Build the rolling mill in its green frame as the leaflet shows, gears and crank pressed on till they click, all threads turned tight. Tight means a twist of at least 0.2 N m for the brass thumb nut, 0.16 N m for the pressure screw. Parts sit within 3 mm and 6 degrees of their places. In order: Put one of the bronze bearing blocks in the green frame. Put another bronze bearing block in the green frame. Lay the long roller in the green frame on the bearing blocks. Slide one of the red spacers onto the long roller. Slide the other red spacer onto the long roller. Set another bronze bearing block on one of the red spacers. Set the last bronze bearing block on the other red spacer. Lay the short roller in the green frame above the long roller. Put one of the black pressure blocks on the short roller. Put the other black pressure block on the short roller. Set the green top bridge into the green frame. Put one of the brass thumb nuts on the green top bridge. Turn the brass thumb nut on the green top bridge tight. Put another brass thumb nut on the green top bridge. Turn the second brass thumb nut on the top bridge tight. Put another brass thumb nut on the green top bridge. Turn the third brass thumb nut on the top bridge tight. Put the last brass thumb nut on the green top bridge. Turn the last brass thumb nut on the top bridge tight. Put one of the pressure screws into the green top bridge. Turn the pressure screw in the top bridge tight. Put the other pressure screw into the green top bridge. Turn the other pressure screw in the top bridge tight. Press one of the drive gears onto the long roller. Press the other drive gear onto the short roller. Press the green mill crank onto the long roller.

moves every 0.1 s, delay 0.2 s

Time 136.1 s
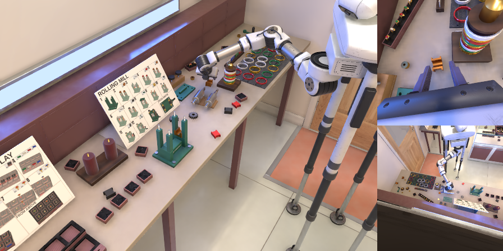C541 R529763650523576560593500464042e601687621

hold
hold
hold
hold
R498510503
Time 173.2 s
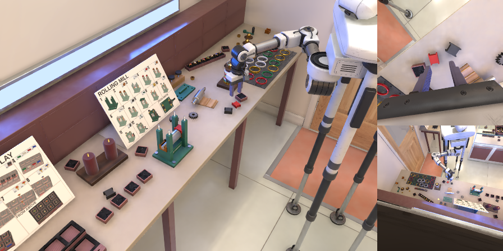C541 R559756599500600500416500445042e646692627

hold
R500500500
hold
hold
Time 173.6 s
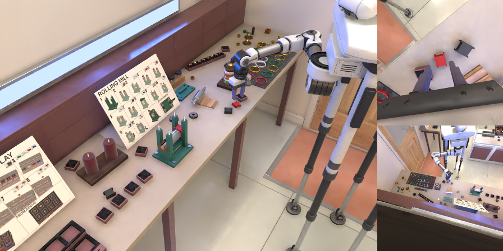C541 R564765603500600500415500447042e650695627

R499508501500501500500
R499517502
R499522503500501501500
R499521503
R499518501
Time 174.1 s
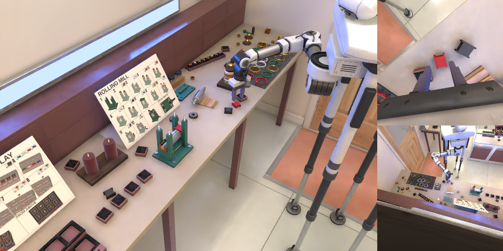C541 R563769604500600500414500448042e650697627

R499514500
R499508500e501507500
R500503500
hold
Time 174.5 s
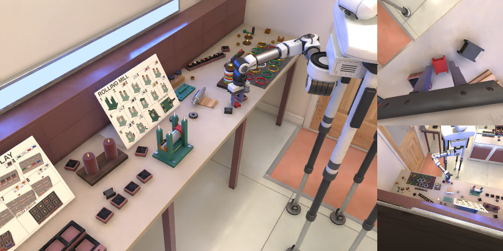C541 R563776604500600500414500449042e649701627

hold
R500500500500500500460
R500500500500500500460
R500500500500500500460
hold
R500500500500500500467
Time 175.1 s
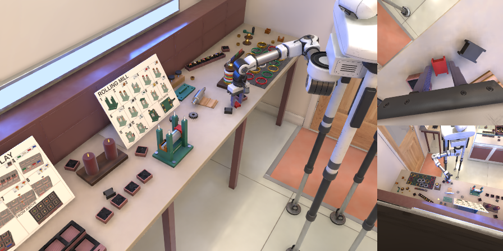C541 R563777604499600500414500449042e650702627

hold
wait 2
R500487500
R500474500
R498463497
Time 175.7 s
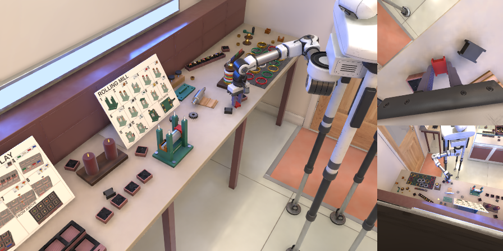C541 R563777604499600500414500449030e650702627

R494459493499499500500
R484455484499497499500
R476453476500496499500
R472451470500495500500e461479500
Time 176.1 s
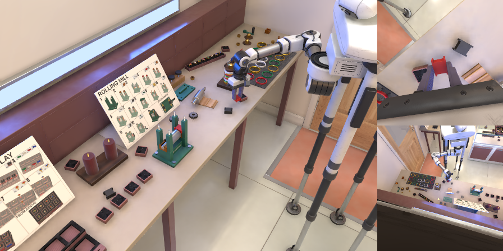C541 R562763603499600500414499448030e649695627

R472451469500495500500
R472450469500495500500
R470451469500496500500
R468455467499495500500
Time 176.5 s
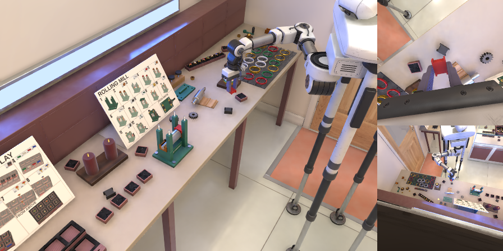C541 R551744592500600500418500443030e635685627

R466459464499495500500
R463466460500495500500
R460474457500495500500
R458484454500495500500
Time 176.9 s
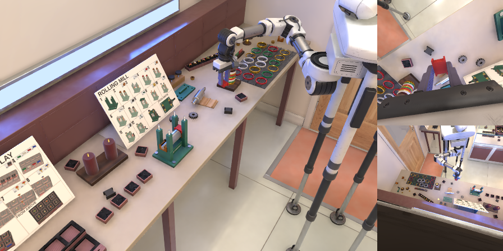C541 R538724579500600500422500437030e617675623

R457491453500495500500
R456497452500495501500
R455500452500495501500
R455503452500495501500
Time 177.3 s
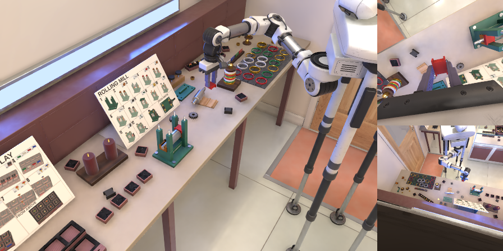C541 R521716560501600500427501432030e593670613

R455504452500495501500
R456506452500495501500
R456508453500495501500
R455510453500495501500
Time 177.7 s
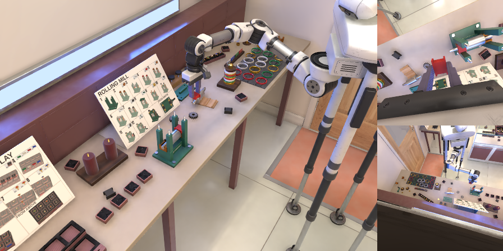C541 R502716541501600500432500427030e572670597

R456512454500495500500
R459513457500496500500
R464512462500496501500
R472510471
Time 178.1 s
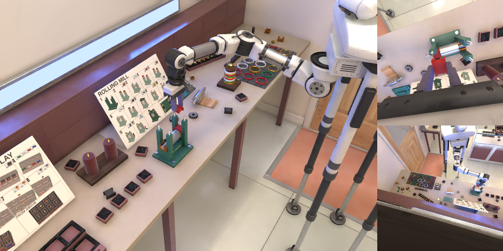C541 R486719523501600500437500423030e556674574

R480507481500498501500
R489504491
hold
hold
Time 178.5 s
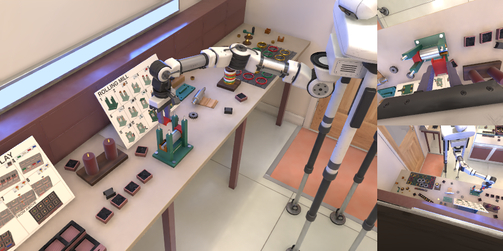C541 R473723509501600499440500420030e549677554

hold
hold
hold
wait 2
R500509498
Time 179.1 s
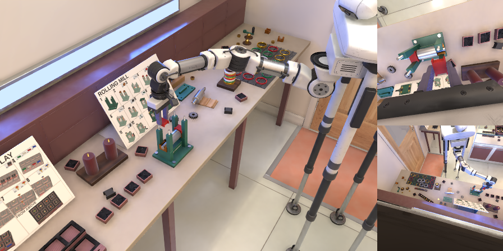C541 R471723508500600499441500419030e548678553

R501518496500499500500
R502523496
R502520497
R502515498
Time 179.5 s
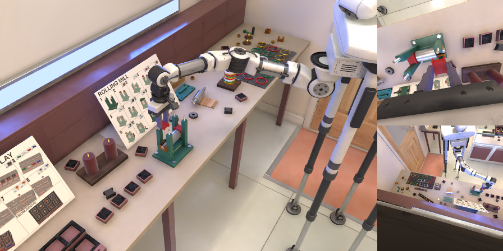C541 R471728506500600499442500419030e548679553

R501510499
R500506500
R500505500
R500503500
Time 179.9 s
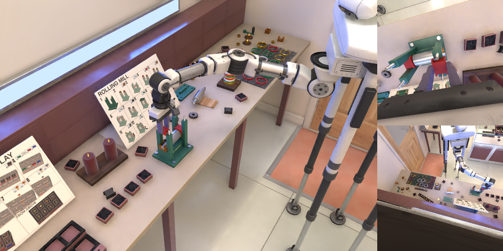C541 R472734506500600499442500419030e548682555

R500502500
hold
hold
R500509500
R500518500
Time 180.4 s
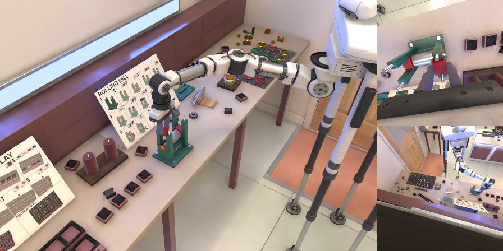C541 R472735506500600499442500419030e548683555

R500524500
R500524500
R500523500
R500522499
